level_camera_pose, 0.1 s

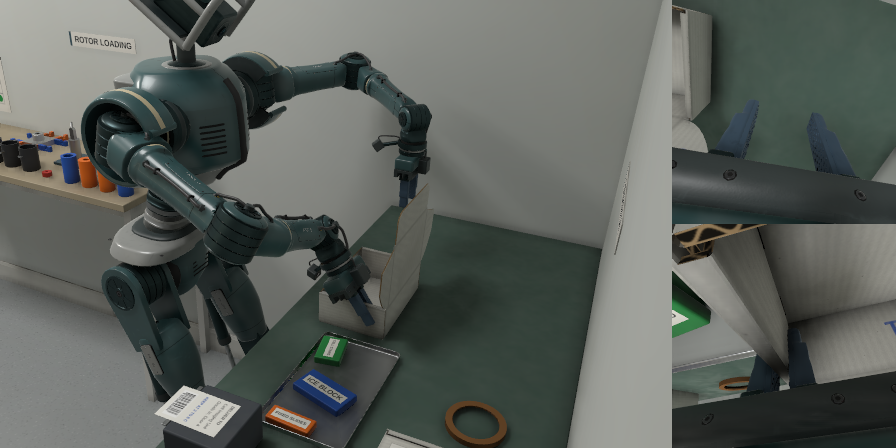R 92 748 1098, 52 82 -23, 43 -1 90, 9. L 197 622 1444, 0 100 2, 42 -1 91, 50. Base. Camera 1592, 1 44 90, 100 -3 0
R523687525552582477543499590009 L549656611500600502542499591050 B500500500

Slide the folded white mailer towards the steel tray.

R523687525552582477542498591008 L549655611500600502542499591050 B498500500
